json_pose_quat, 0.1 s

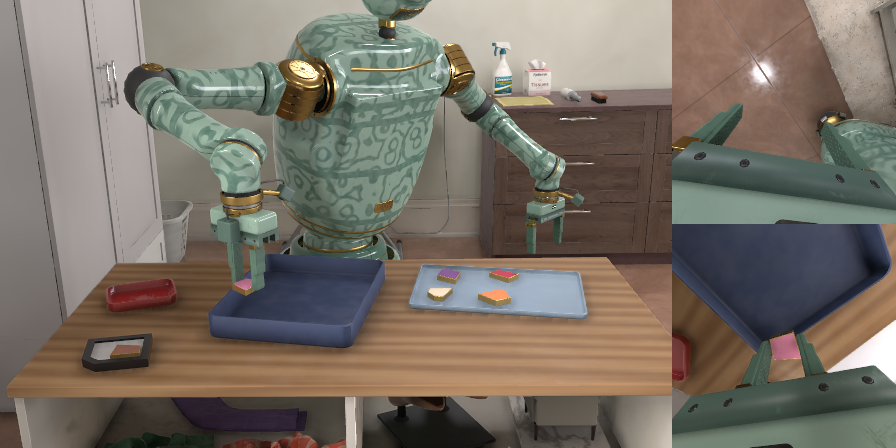R 391 -541 738, 0 0 -100, 99 16 0, 36. L 286 491 512, 2 0 -100, 0 -100 0, 110. Camera 1398 -1224 1216, -72 63 -30, 67 75 -3
{"right": {"position": [0.391, -0.541, 0.738], "rotation": [0.002, -0.647, -0.763, -0.001], "gripper": 0.036}, "left": {"position": [0.286, 0.491, 0.512], "rotation": [0.001, -1.000, -0.001, -0.008], "gripper": 0.110}}

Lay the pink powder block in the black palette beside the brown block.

{"right": {"position": [0.364, -0.591, 0.738], "rotation": [0.001, -0.585, -0.811, 0.000], "gripper": 0.034}}
